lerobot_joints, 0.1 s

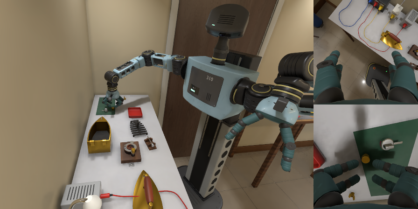R joints 77 83 -95 99 80 -77 47, 399 -477 20, -6 -11 -99, 87 -50 0, 25, tips 19 -20 109, 19 20 109, -19 20 109, -19 -20 109. L joints 70 121 -33 140 -69 86 -46, 316 375 318, 42 9 -90, 27 -96 3, 112, tips 19 66 131, 19 -66 131, -19 -66 131, -19 66 131. Torso joints 663. Base. Camera 720 496 583, -51 -73 -46, -84 53 10
{"right_j1.pos": 76.5, "right_j2.pos": 83.5, "right_j3.pos": -94.9, "right_j4.pos": 98.9, "right_j5.pos": 80.2, "right_j6.pos": -77.5, "right_j7.pos": 47.4, "right_grip.pos": 22, "right_thumb_x.pos": 18.6, "right_thumb_y.pos": -20.3, "right_thumb_z.pos": 109.5, "right_index_x.pos": 18.6, "right_index_y.pos": 20.5, "right_index_z.pos": 109.2, "right_middle_x.pos": -18.6, "right_middle_y.pos": 20.4, "right_middle_z.pos": 109.0, "right_ring_x.pos": -18.6, "right_ring_y.pos": -20.1, "right_ring_z.pos": 109.1, "left_j1.pos": 69.8, "left_j2.pos": 120.5, "left_j3.pos": -32.8, "left_j4.pos": 139.7, "left_j5.pos": -68.7, "left_j6.pos": 86.1, "left_j7.pos": -46.1, "left_grip.pos": 100, "left_thumb_x.pos": 18.6, "left_thumb_y.pos": 66.1, "left_thumb_z.pos": 131.0, "left_index_x.pos": 18.6, "left_index_y.pos": -66.1, "left_index_z.pos": 131.0, "left_middle_x.pos": -18.6, "left_middle_y.pos": -66.1, "left_middle_z.pos": 131.0, "left_ring_x.pos": -18.6, "left_ring_y.pos": 66.1, "left_ring_z.pos": 131.0, "t1.pos": 662.7, "forward.pos": 0.0, "left.pos": 0.0, "turn_left.pos": 0.0}

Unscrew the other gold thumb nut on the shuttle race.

{"right_j1.pos": 79.2, "right_j2.pos": 83.8, "right_j3.pos": -91.9, "right_j4.pos": 103.3, "right_j5.pos": 81.3, "right_j6.pos": -83.8, "right_j7.pos": 53.0, "right_grip.pos": 23, "right_thumb_x.pos": 18.6, "right_thumb_y.pos": -20.7, "right_thumb_z.pos": 109.8, "right_index_x.pos": 18.6, "right_index_y.pos": 20.1, "right_index_z.pos": 109.1, "right_middle_x.pos": -18.6, "right_middle_y.pos": 20.2, "right_middle_z.pos": 108.9, "right_ring_x.pos": -18.6, "right_ring_y.pos": -20.5, "right_ring_z.pos": 109.5, "left_j1.pos": 69.9, "left_j2.pos": 120.5, "left_j3.pos": -32.9, "left_j4.pos": 139.6, "left_j5.pos": -68.7, "left_j6.pos": 86.0, "left_j7.pos": -46.1, "left_grip.pos": 100, "left_thumb_x.pos": 18.6, "left_thumb_y.pos": 66.1, "left_thumb_z.pos": 131.0, "left_index_x.pos": 18.6, "left_index_y.pos": -66.2, "left_index_z.pos": 131.0, "left_middle_x.pos": -18.6, "left_middle_y.pos": -66.2, "left_middle_z.pos": 131.0, "left_ring_x.pos": -18.6, "left_ring_y.pos": 66.2, "left_ring_z.pos": 131.0, "t1.pos": 662.7, "forward.pos": 0.0, "left.pos": 0.0, "turn_left.pos": 0.0}
